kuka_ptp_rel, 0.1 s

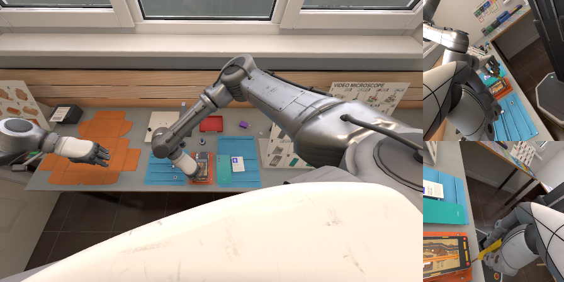R joints 73 15 -104 99 105 -78 -122, 365 -9 127, -6 2 -100, -83 -56 4, 4, tips 17 38 134, 26 59 135, 8 58 135, -11 38 70. L joints 53 79 -88 96 -38 57 67, 452 300 272, -6 -17 -98, 31 94 -17, 0, tips 23 -48 87, 19 -52 135, 6 -47 80, -11 -44 71. Torso joints 909. Base. Head -18 60. Camera 120 -17 828, 47 -16 -87, -31 -95 0

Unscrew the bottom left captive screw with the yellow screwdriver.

R: PTP_REL {A1 -1.40, A2 3.16, A3 1.34, A4 1.43, A5 0.58, A6 4.76, A7 6.64}
R: GRIP(0.0)
